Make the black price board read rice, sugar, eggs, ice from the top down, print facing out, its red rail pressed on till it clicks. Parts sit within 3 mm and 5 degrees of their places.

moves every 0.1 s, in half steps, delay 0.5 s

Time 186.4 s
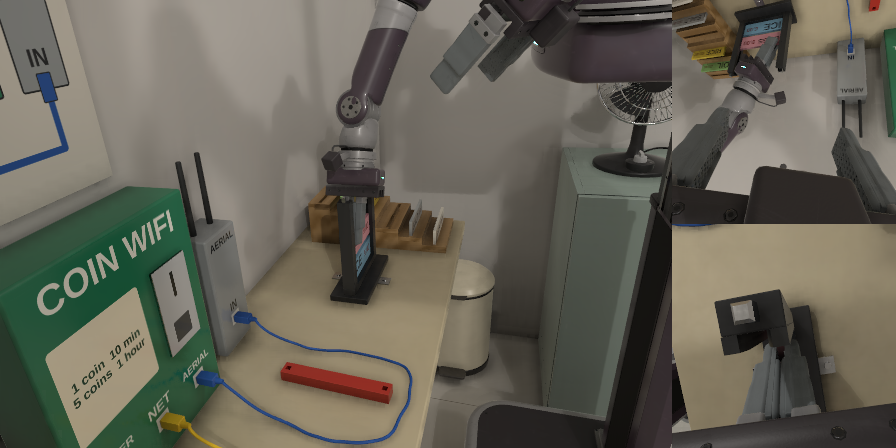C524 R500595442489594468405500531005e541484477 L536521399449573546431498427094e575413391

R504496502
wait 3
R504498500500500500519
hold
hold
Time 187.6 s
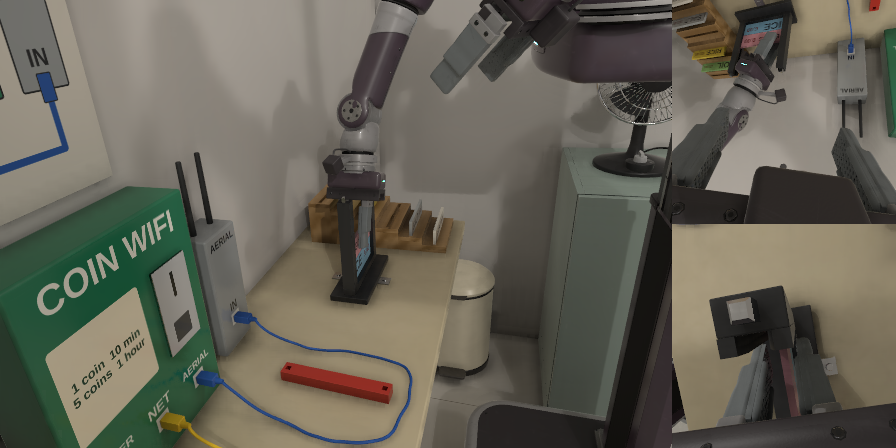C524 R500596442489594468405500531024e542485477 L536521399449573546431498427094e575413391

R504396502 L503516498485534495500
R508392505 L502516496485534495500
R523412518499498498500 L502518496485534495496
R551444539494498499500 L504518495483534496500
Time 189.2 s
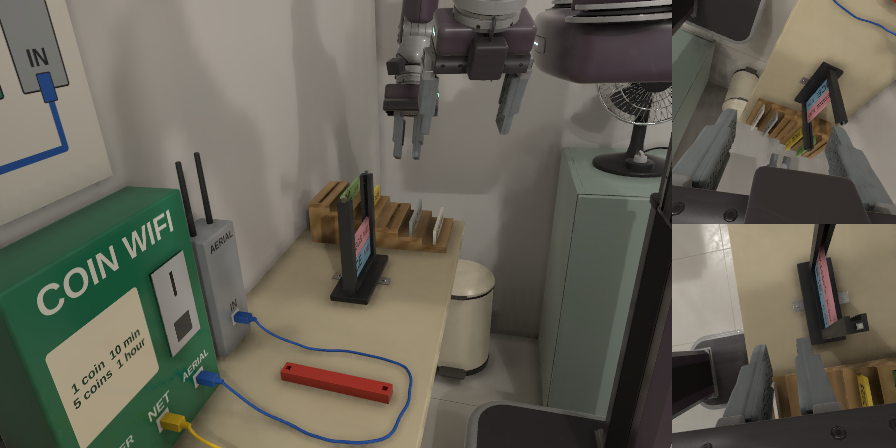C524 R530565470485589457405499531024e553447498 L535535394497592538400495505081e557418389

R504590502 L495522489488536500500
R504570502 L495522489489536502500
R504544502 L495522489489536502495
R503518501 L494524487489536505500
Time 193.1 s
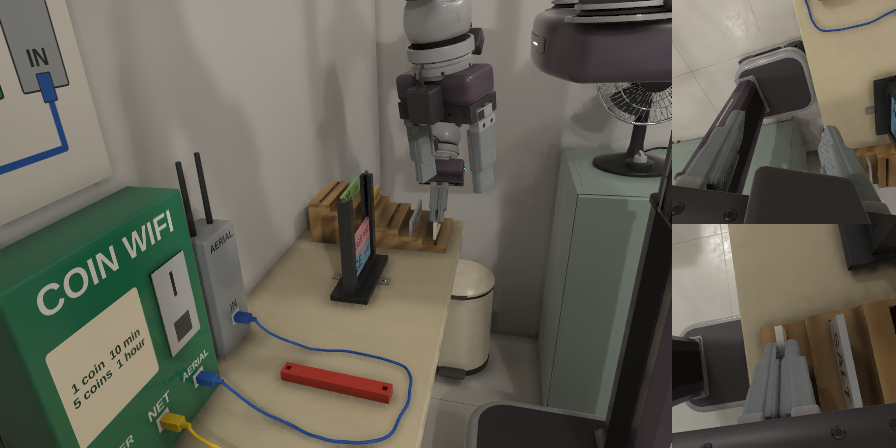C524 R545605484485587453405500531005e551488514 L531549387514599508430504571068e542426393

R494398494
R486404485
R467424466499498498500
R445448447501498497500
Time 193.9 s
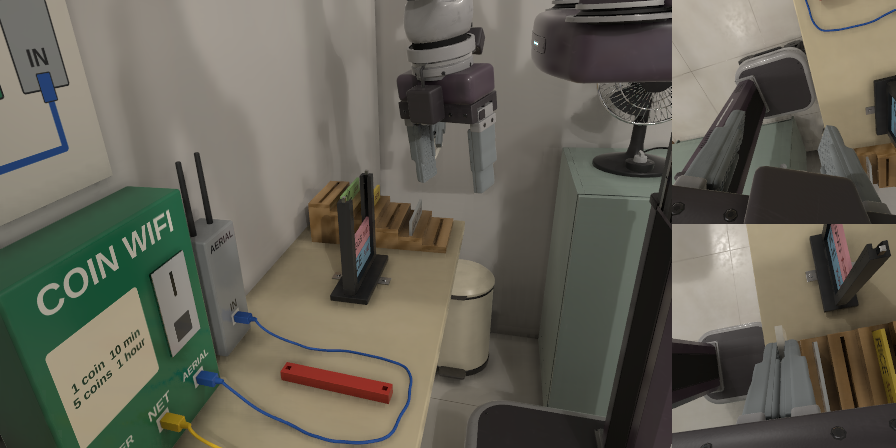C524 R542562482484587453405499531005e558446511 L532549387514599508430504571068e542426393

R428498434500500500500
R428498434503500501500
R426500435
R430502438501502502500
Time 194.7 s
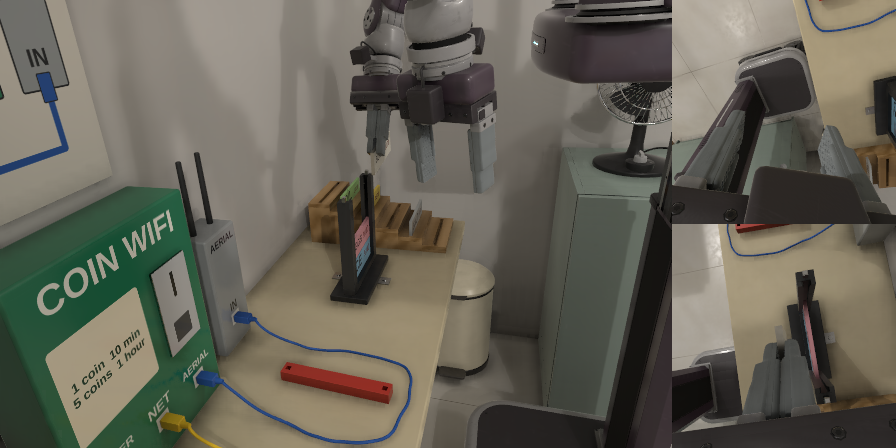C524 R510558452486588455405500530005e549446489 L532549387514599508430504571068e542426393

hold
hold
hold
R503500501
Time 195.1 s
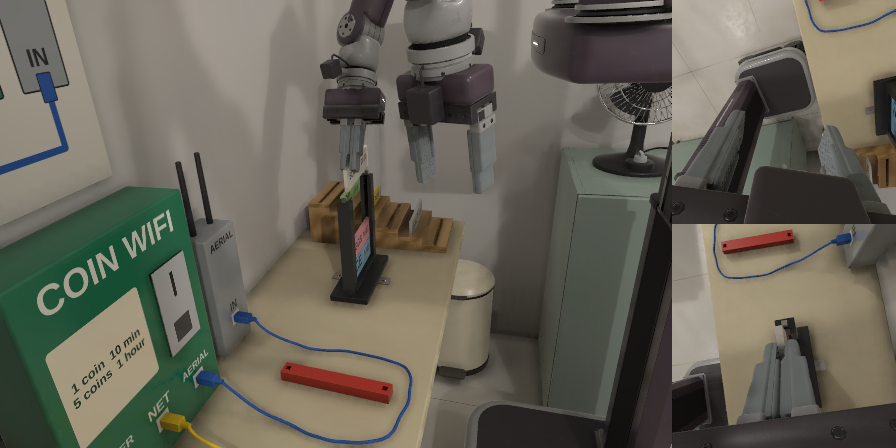C524 R500562442486589456405500531005e545453482 L531549387514599508430504571068e542426393

hold
R506500501
hold
hold
hold
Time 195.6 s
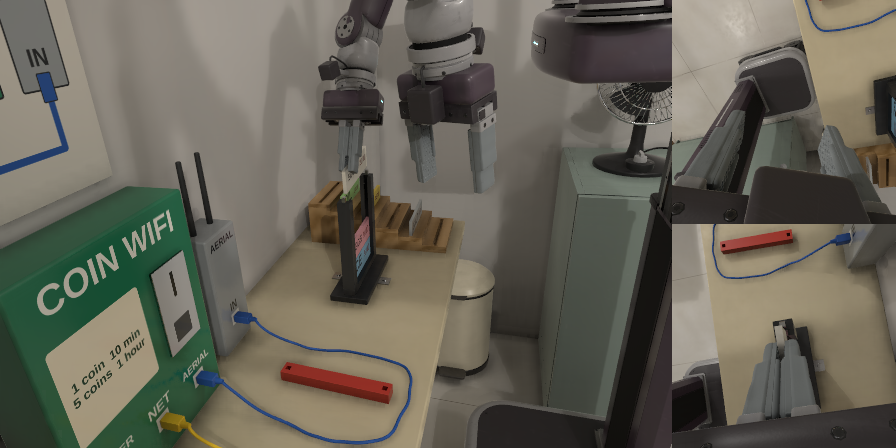C524 R500562443486589456405500531005e545454482 L532549387514599508430504571068e542426393

R501504502
R501512502
R501512502
R503510501
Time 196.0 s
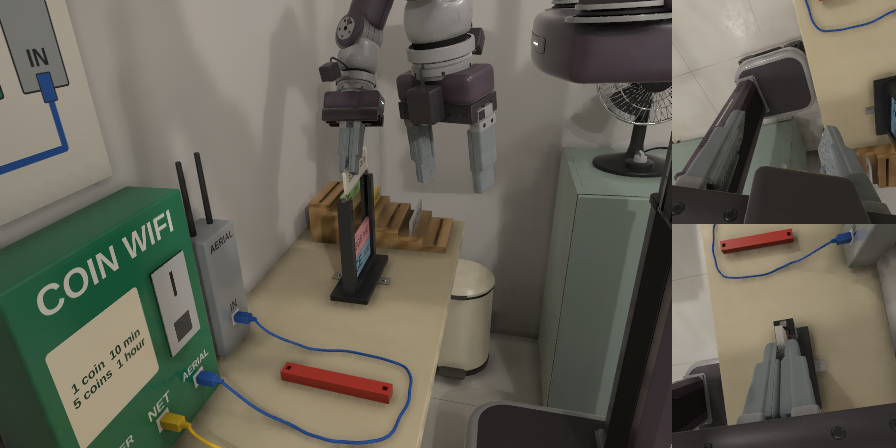C524 R500562442486589456405500531005e545454482 L531549387514599508430504571068e542426393

R502508499
R502508499499500503500
R503514501497500502500
R504526502494500502500
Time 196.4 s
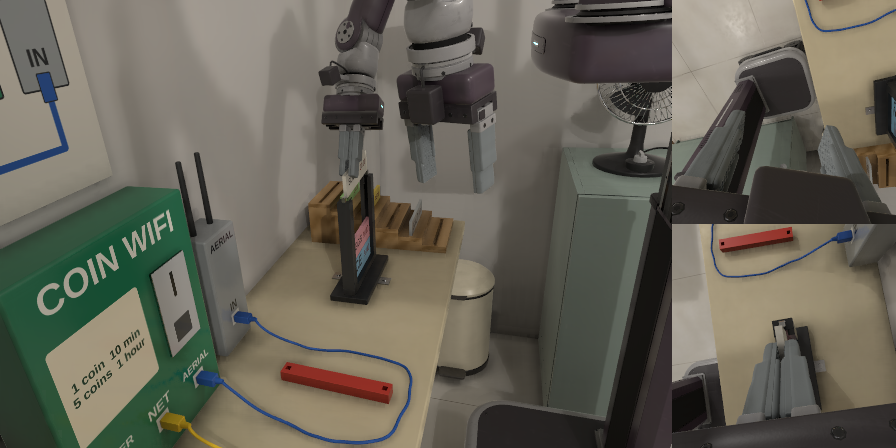C524 R500564442486589456405500531005e545456482 L531549387514599508430504571068e542426393

R504548502495500503500
R504566502497500502500
R503568501
R503558501498500501500
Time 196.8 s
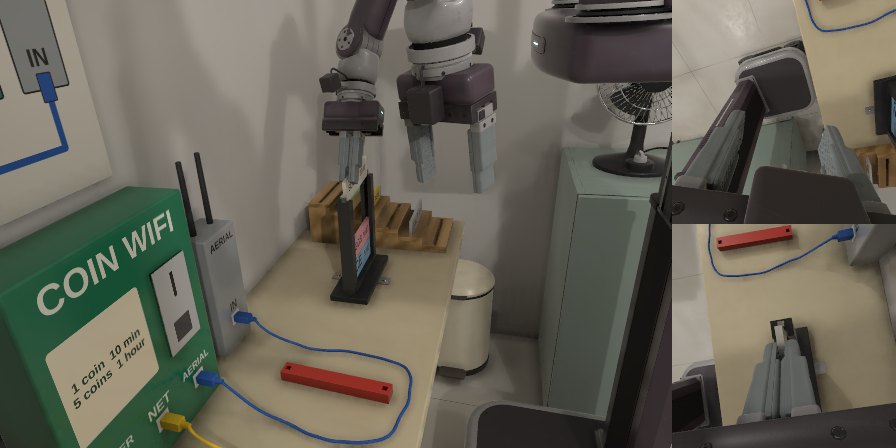C524 R500567442486588455405500530005e544458482 L531549387514599508430504571068e542426393

R503536501
R503518501
hold
R504500502
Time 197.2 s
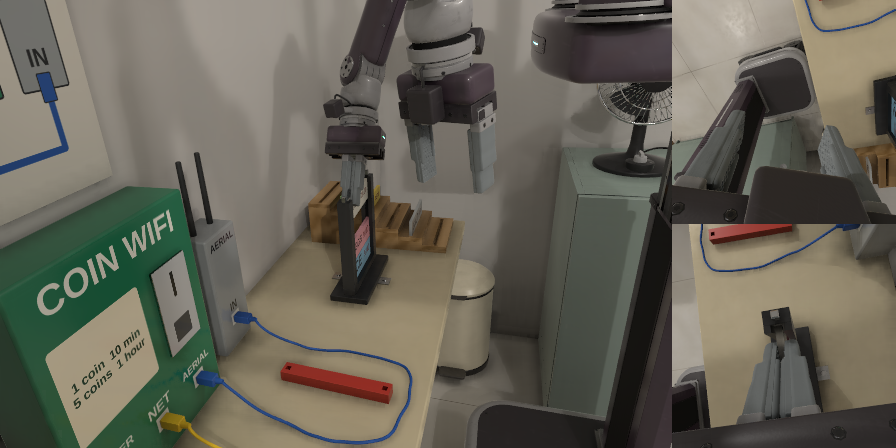C524 R500578443485587453405500530005e542467482 L531549387514599508430504571068e542426393

hold
hold
hold
hold
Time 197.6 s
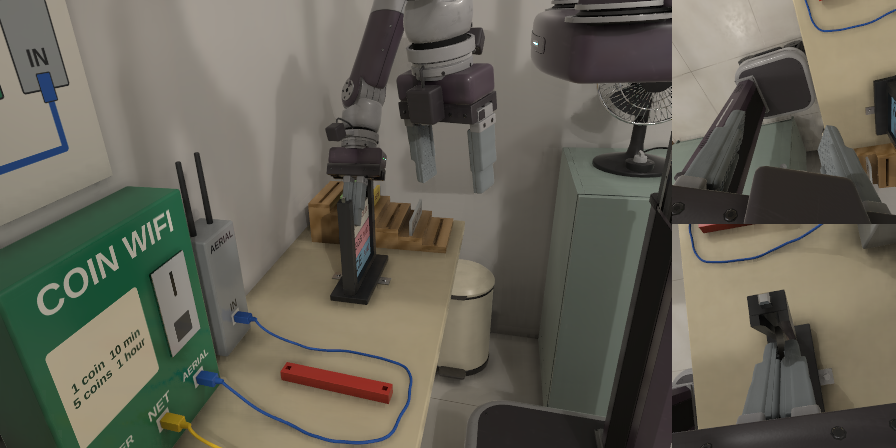C524 R500586442485587453405500530005e541476482 L531549387514599508430504571068e542426393

hold
R504498502
hold
hold
R503498501500500500519
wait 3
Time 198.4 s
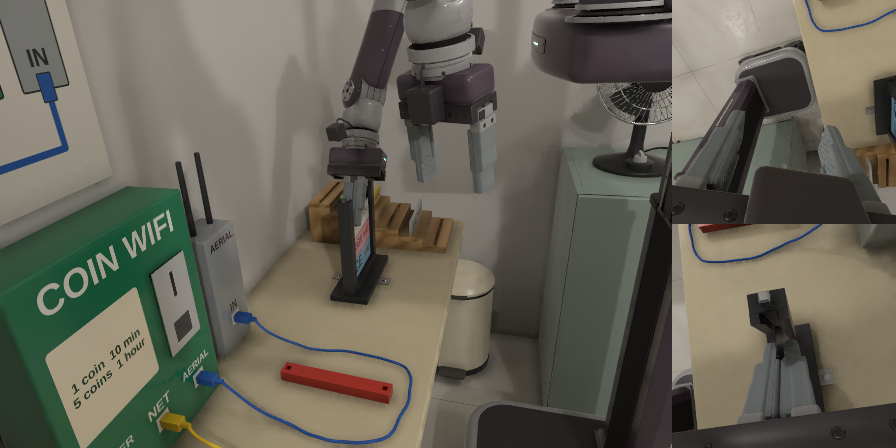C524 R500586443485587453405500531005e541476482 L531549387514599508430504571068e542426393

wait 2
R504494502
R504472502
R501446502
R503420501
R504408507
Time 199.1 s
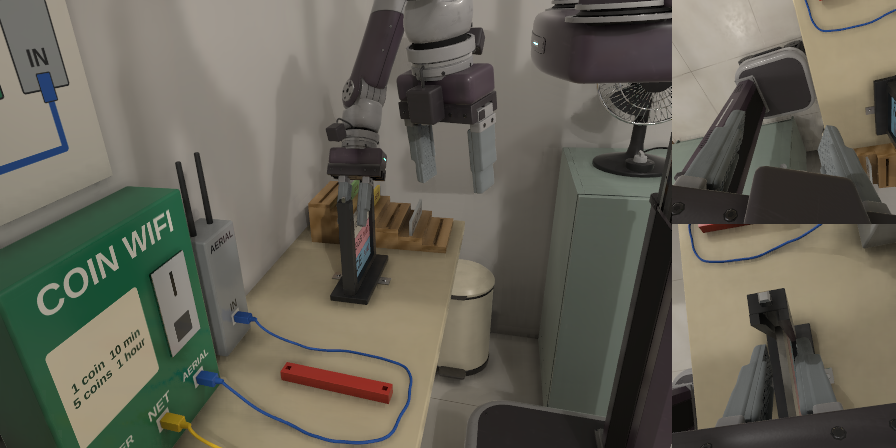C524 R500586443485587453405500530024e541476482 L531549387514599508430504571068e542426393

R510420531497500499500
R515444561494500502500
R517472584492500503500
R520496596491500501500
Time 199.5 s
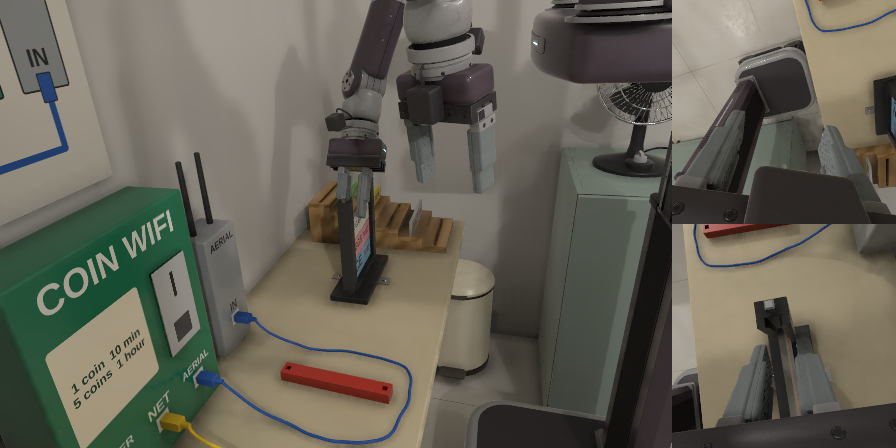C524 R500580443484587453405500531024e542471482 L531549387514599508430504571068e542426393

R522506602489498502500
R522508602489498502500
R522508599492500503500
R524512598492500503500
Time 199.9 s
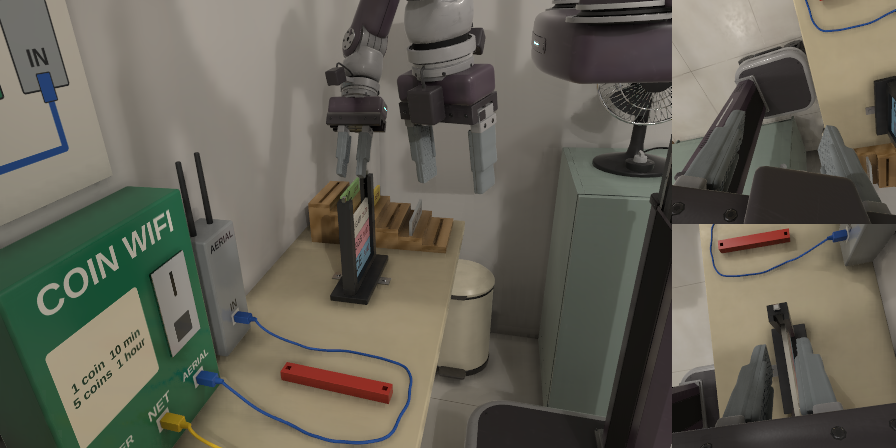C524 R501564449483585451405499531024e545455488 L532549387514599508430504571068e542426393

R523526592492500503500
R520546584494500502500
R514568560496500500500
R510582534e486580535
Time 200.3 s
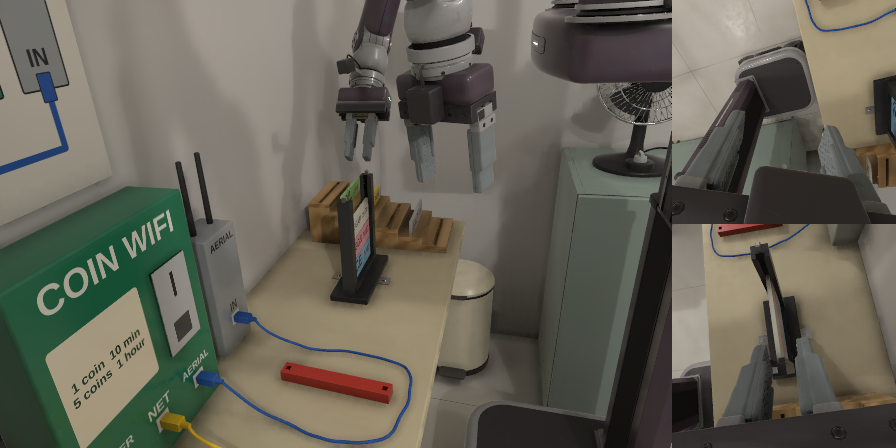C524 R504564468482582445405500530024e544455505 L531549387514599508430504571068e542426393

R507574515
R503556505501502502500
R503530501
hold
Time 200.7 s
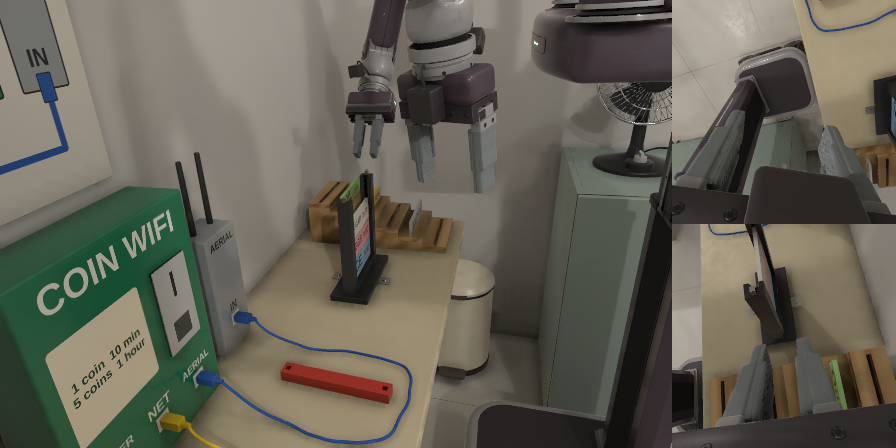C524 R508570491481577440405500530024e545462522 L532549387514599508430504571068e542426393

hold
hold
hold
hold
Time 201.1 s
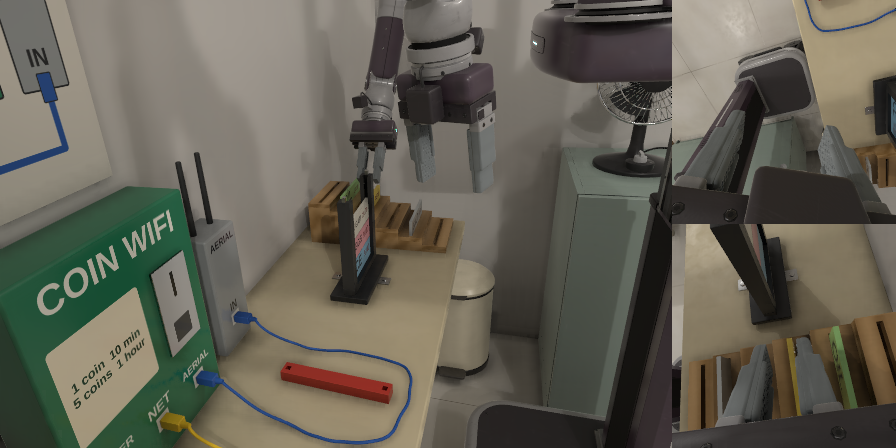C524 R509586496481577439405501530024e542477527 L531549387514599508430504571068e542426393

R500498500
hold
hold
hold
R499518498
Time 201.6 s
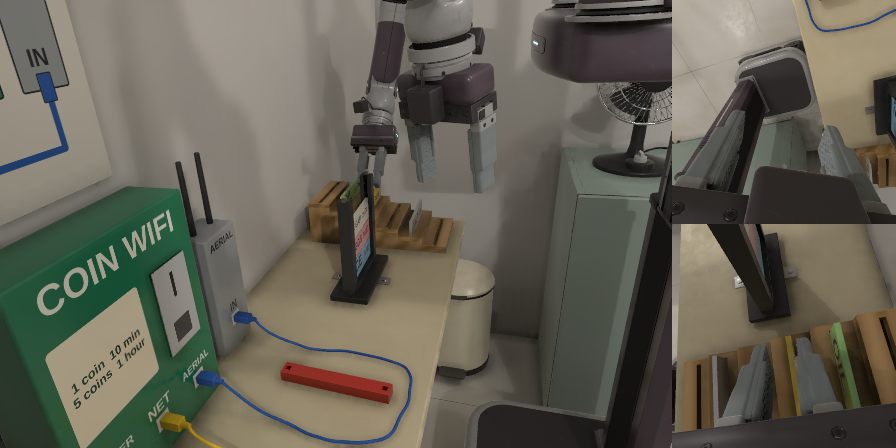C524 R509587496480577439405500531024e542478527 L531549387514599508430504571068e542426393

R497536495
R498542497
R500540500
R503528501
R503514501
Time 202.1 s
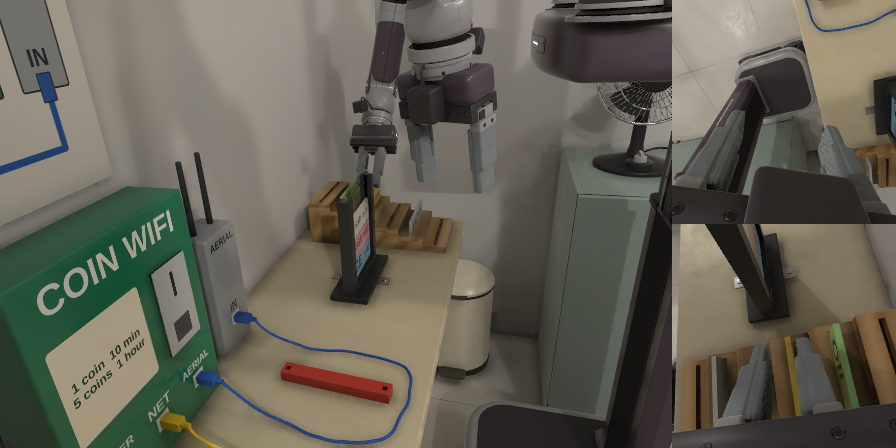C524 R509587495480577439405500531024e542478526 L532549387514599508430504571068e542426393

R503506501
hold
hold
R501498502500500500476
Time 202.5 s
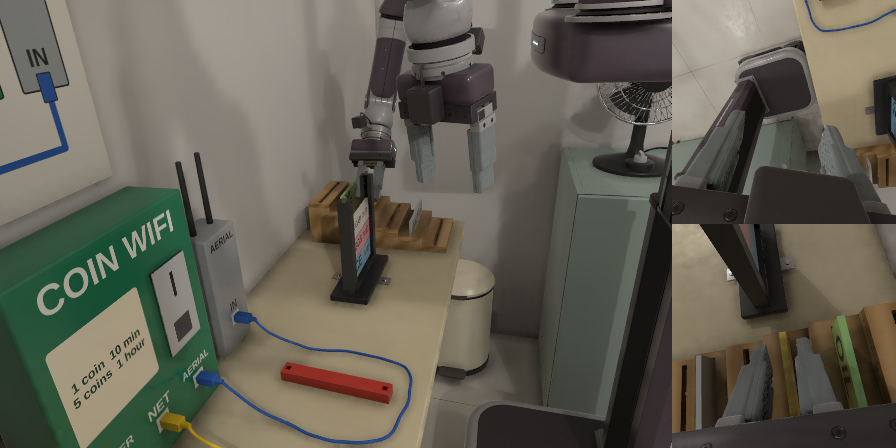C524 R508596495481577439405500530024e542487526 L531549387514599508430504571068e542426393

hold
hold
hold
hold
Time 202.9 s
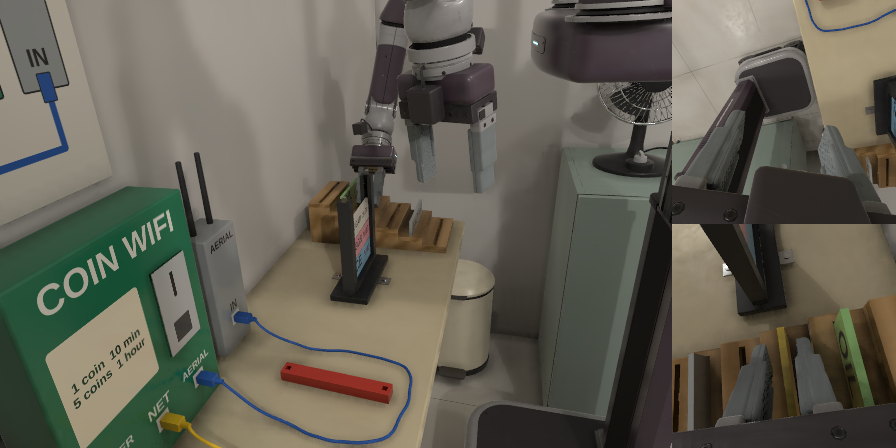C524 R508598495480577439405500531024e542490526 L532549387514599508430504571068e542426393

hold
R503476501
R503452501
R503430501
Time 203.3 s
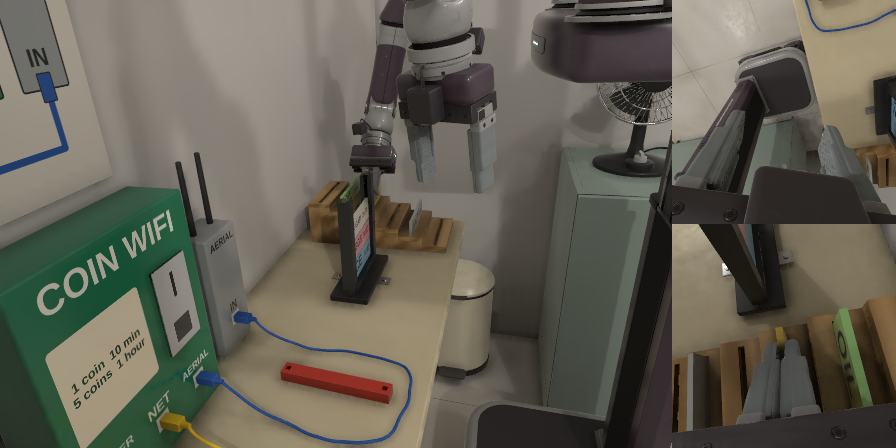C524 R508598495481577439405500531005e542490526 L531549387514599508430504571068e542426393

R502412499
R502400499
R502394496
R500394486
R497402469
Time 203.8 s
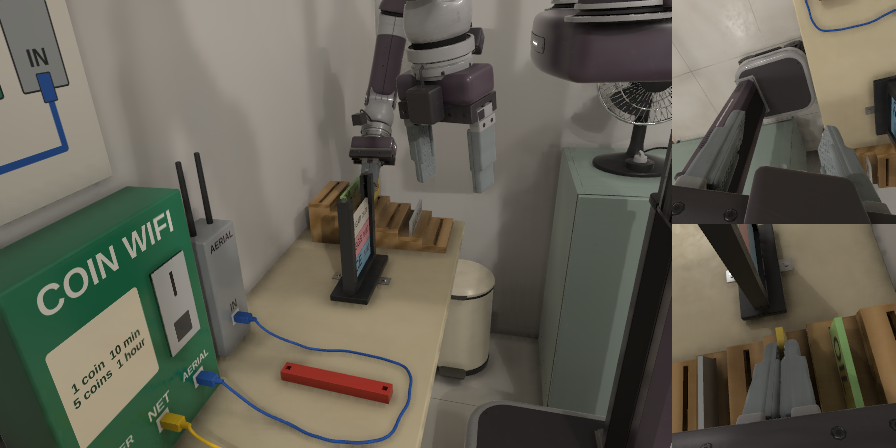C524 R508592495480577439405500531005e542485526 L531549387514599508430504571068e542426393

R493430440
R490458412502498499500
R487482397
R486494395
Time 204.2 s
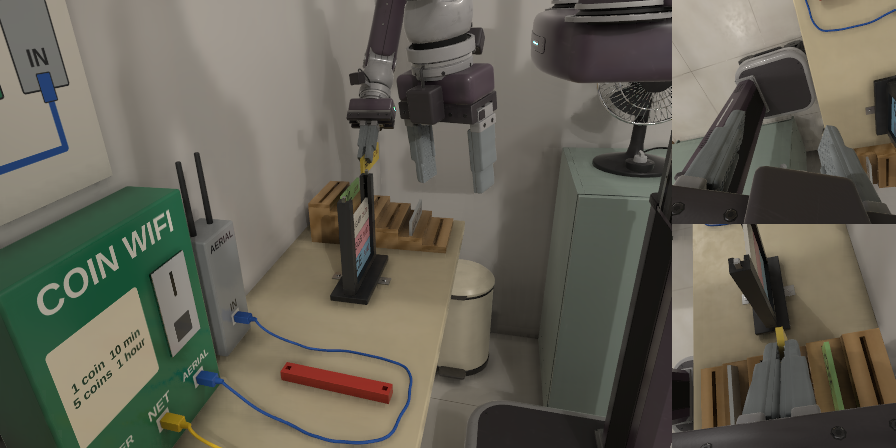C524 R508570494479577440405499532005e544465525 L532549387514599508430504571068e542426392

R486498395500500500500
R489500396
R490500398503500501500
R488502401
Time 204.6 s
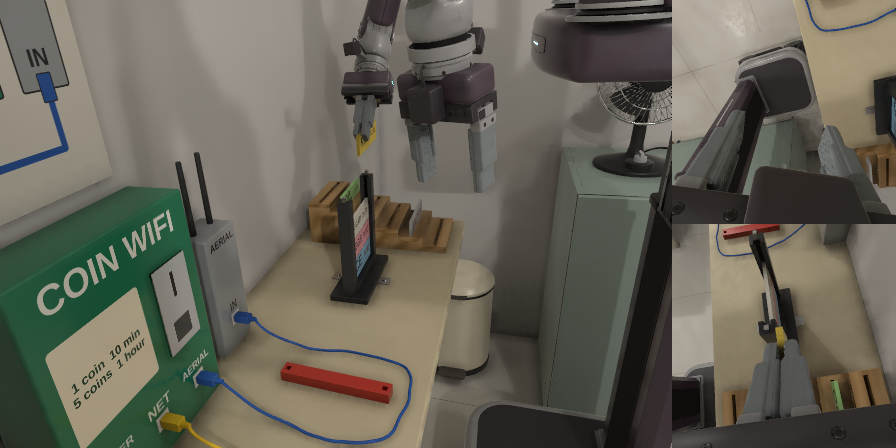C524 R506557479481578440405500531005e546451515 L532549387514599508430505571068e542426393

R492512427
R497522457
R501516483
R501504497
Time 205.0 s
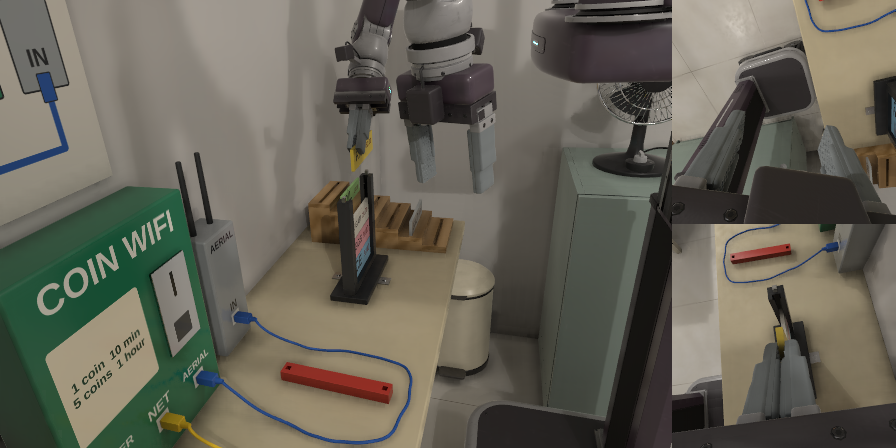C524 R503558456482579441405501530005e546451498 L531549387514599508430504571068e542426393

hold
hold
hold
hold
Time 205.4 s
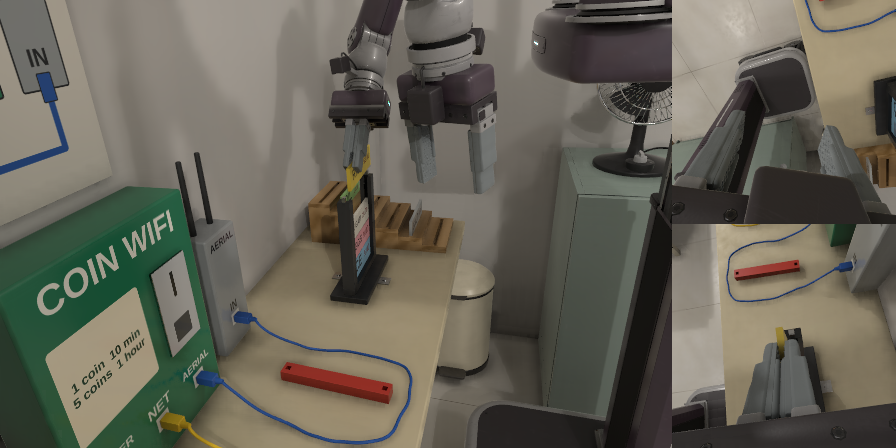C524 R502561441482579442405500530005e546456487 L531549387514599508430504571068e542426393

R497502507
R492504510
R493506507
R499510503
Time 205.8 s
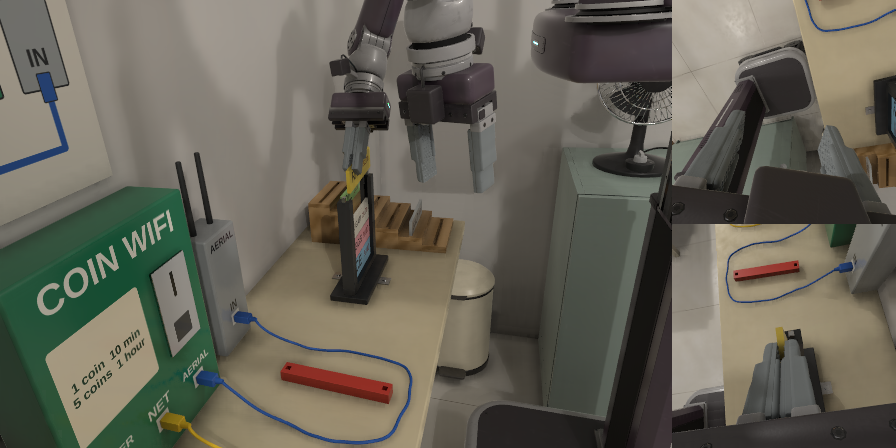C524 R501561441481579441405500531005e545456486 L532549387514599508430504571068e542426393

R503508501
R503506501
R503508501
R502508499
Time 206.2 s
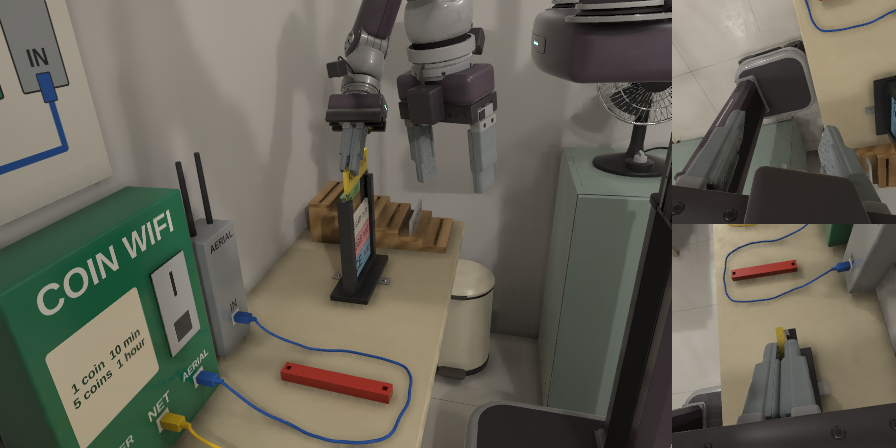C524 R500562442481579441405500530005e545457487 L531549387514599508430504571068e542426393

R503516501498500501500
R504524502495500503500
R504536502494502502500
R502540503497502502500
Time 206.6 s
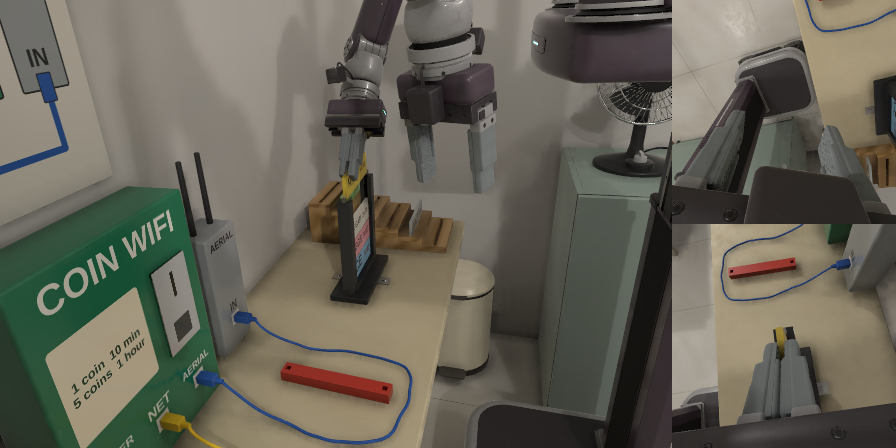C524 R500564442481579441405500530005e544459487 L531549387514599508430504571068e542426393

R502530503498500501500
R504516502
hold
R503500501
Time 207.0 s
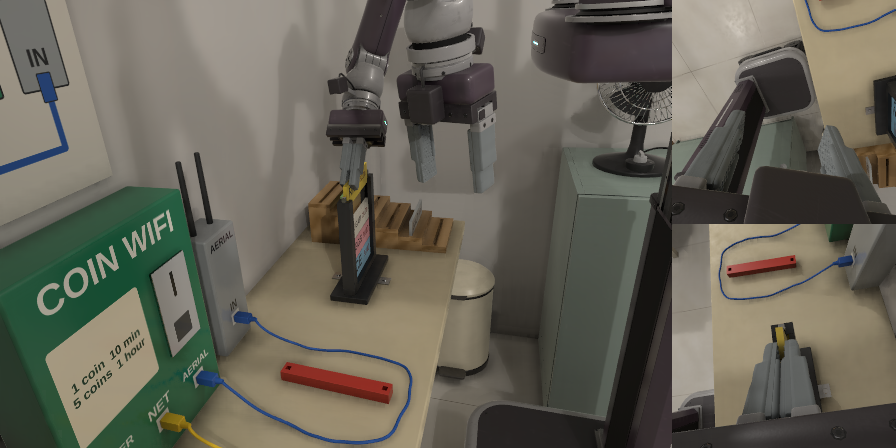C524 R500569442481577440405500530005e543464487 L532549387514599508430504571068e542426393

hold
hold
hold
hold
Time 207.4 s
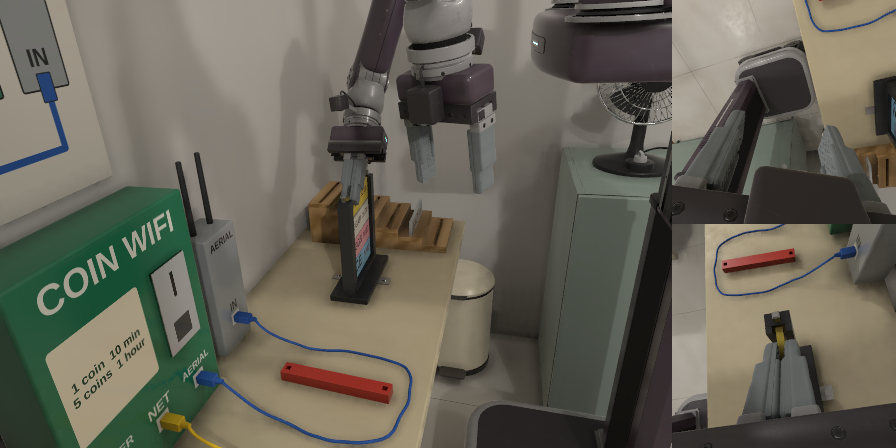C524 R500575442481577439405500531005e542470487 L531549387514599508430504571068e542426393

R504498502
hold
R504496502
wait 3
R503498501500500500519
hold
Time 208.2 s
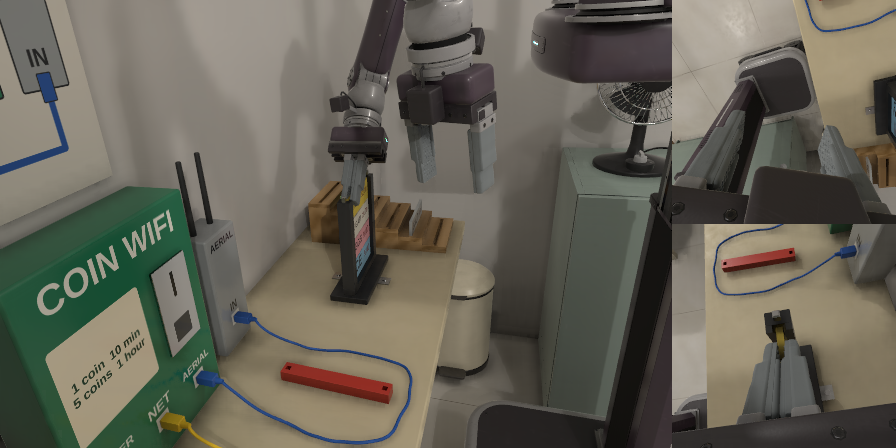C524 R500576442480577439405500531005e542471487 L531549387514599508430504571068e542426393

hold
hold
R504486502 L500504500498506501500
R504464502 L495516496497514507500
R506442510500500500507 L490528492496522512496
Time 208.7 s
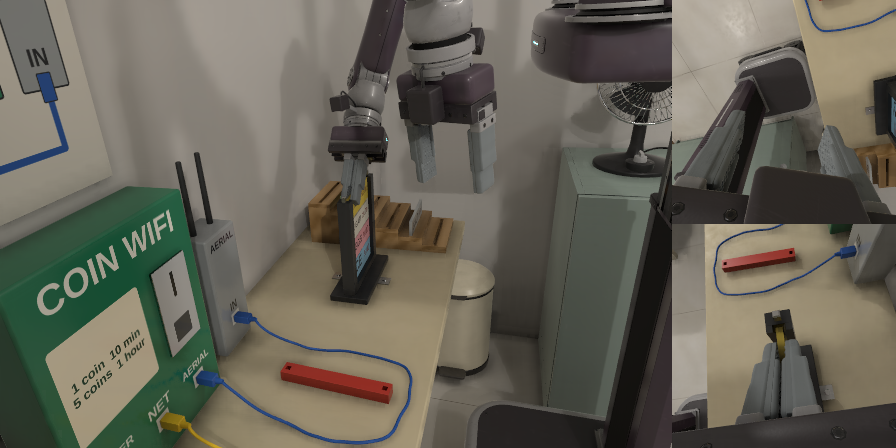C524 R500575442480577439405500531020e542470487 L531549387514599508430504571068e542426393

R514428522504500500500 L486534490495526515500
R525432543510500496521 L481536488495530518497
R538454568515500493500 L481536488493530519500
R543472584517498494515 L482536490491530520500
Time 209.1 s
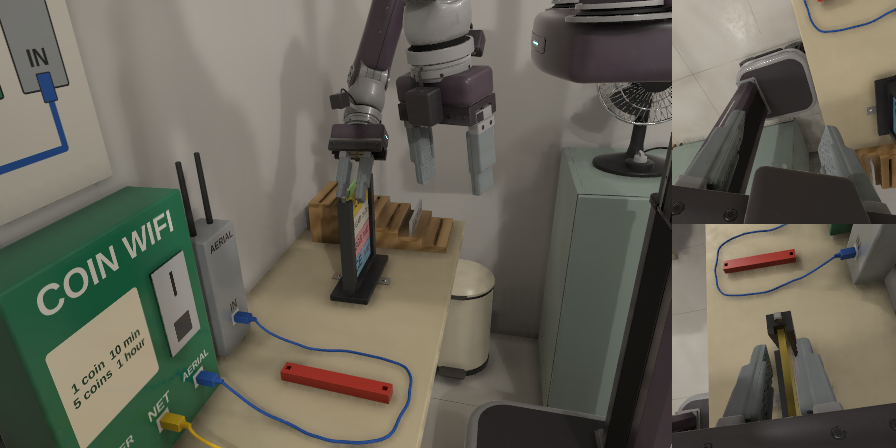C524 R500573443480577439405500531024e542469487 L531551387514599507433504574068e542426393

R545480587517498494500 L482534490490530518500
R541484576516500492508 L483534487489530516495
R533488557513500494500 L484532486487530517500
R523492537510500496500 L483532487487530517500
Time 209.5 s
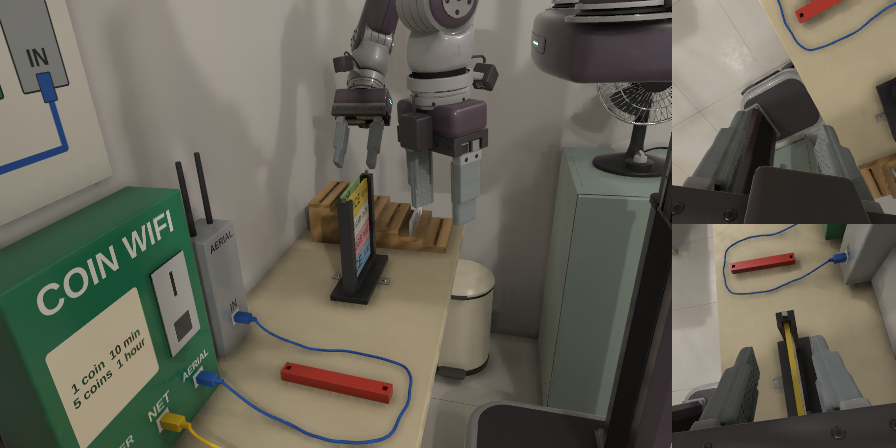C524 R503560450481580443405499531047e546455490 L527559384504600502449500586061e538432391

R513496518505500497500 L483530487486528516500
L483528487485528517495
L484526489485528517500
L482526490491524515497
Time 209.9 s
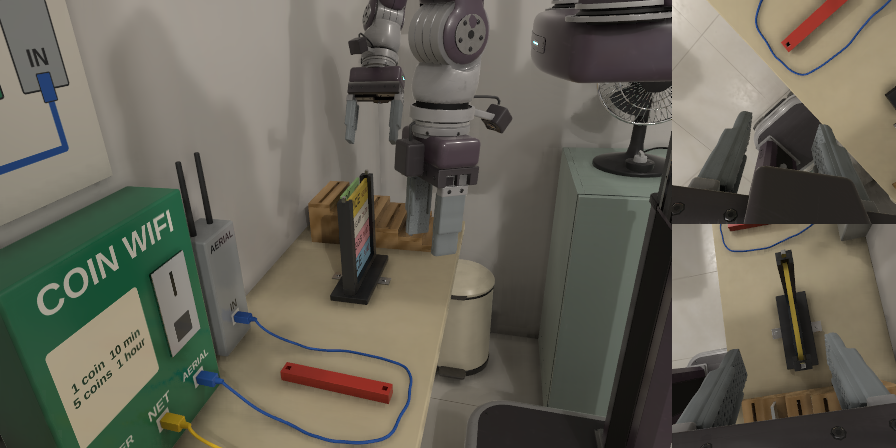C524 R512555467484587453405499531070e550444498 L523567381491599495470502595056e536439389

Re502500499 L484526493500520514500e477540460
L486526497506516517500
L485526498509514518500
L485524498511514517500
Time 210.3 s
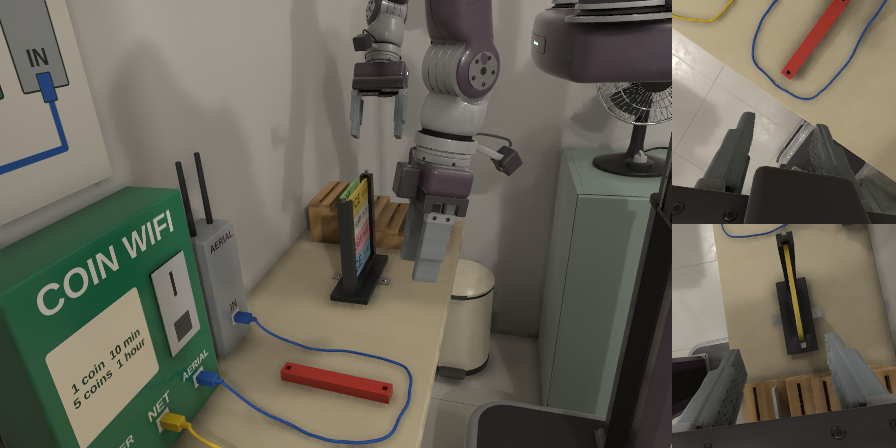C524 R513555470485588455405500531070e551441500 L519574378477597488491510599051e533448387

L485524498512514519500
L486526500510514520497
L485528498510514520500
L485534498511514521500
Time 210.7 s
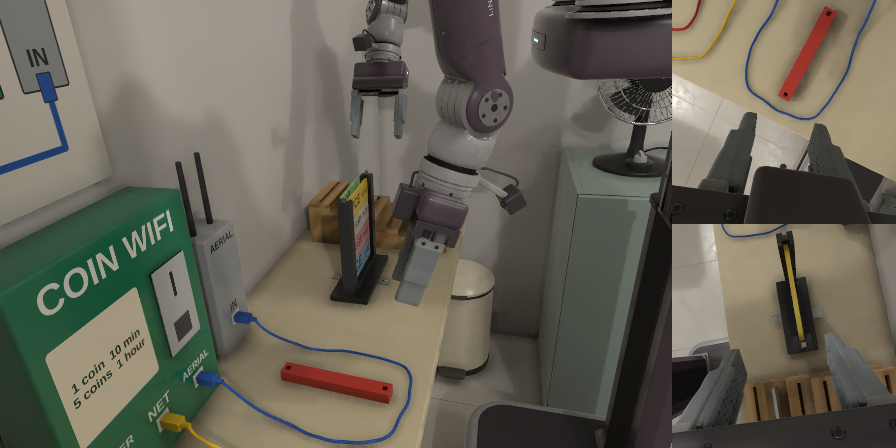C524 R513555470486588455405500531070e551441500 L515581377465593493504509600048e530456380

L487540499511514521500
L487548499509516522500
L487558499508516524500
L488558500507516522500
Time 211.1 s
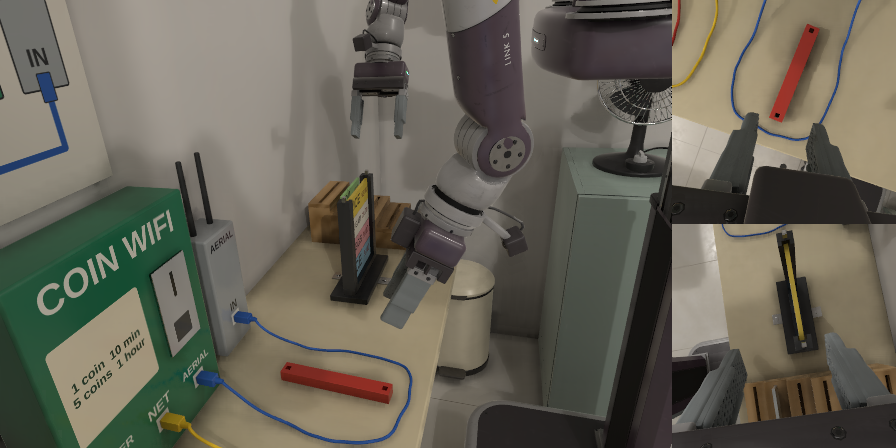C524 R514555470485588455405500531070e551441500 L511587376453588504514503599045e533466371

L491552501505514518500
L497536499502510511500
L502516499500504504500
hold
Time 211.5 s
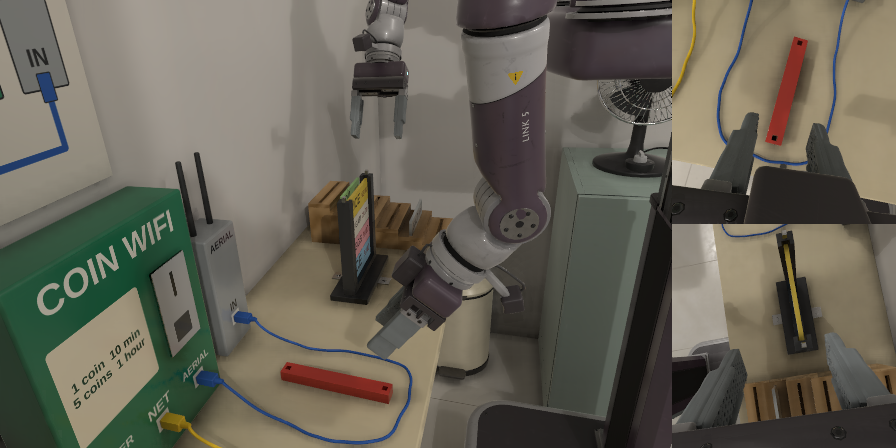C524 R513555470485588455405500531070e551441500 L507598376440578517526499597045e537481363

hold
hold
hold
hold
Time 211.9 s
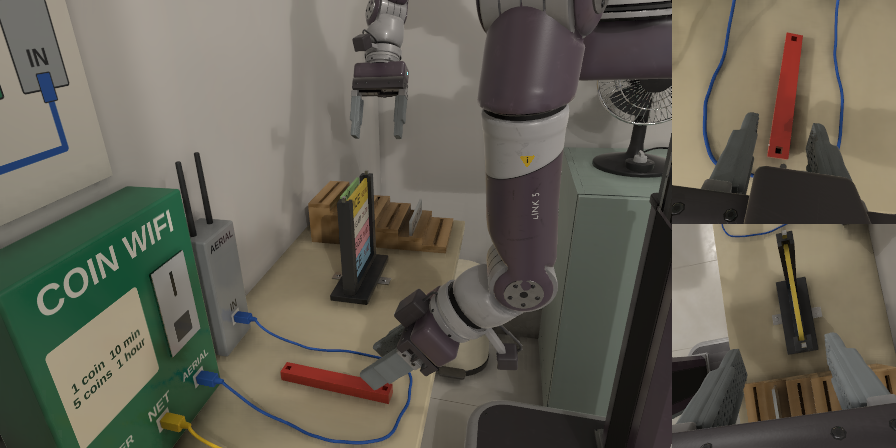C524 R513555470485588455405500531070e551442500 L505608375434571525535500594045e542497360

L500498500
hold
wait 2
L485502510500500504500
L464510518503498508500
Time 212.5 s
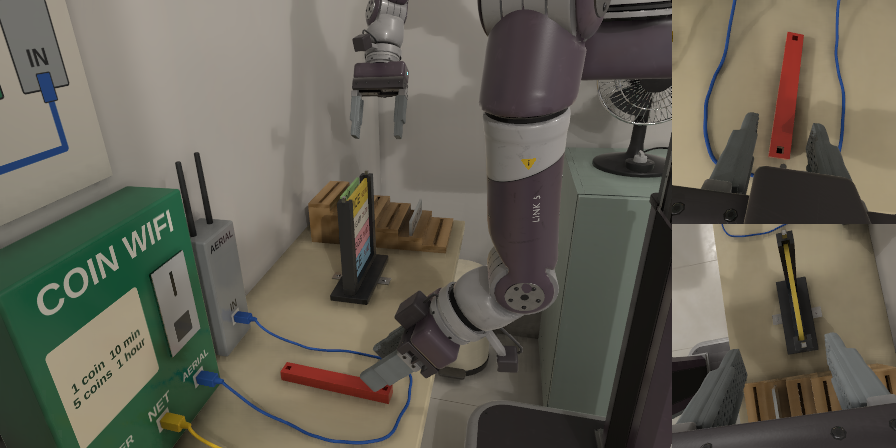C524 R513555470486588455405500531070e551442500 L505608375434571525535500594045e542498359

L447518524504498510500
L440524528504500510500
L451526524503500508500
L469528515
L488520507499498503500
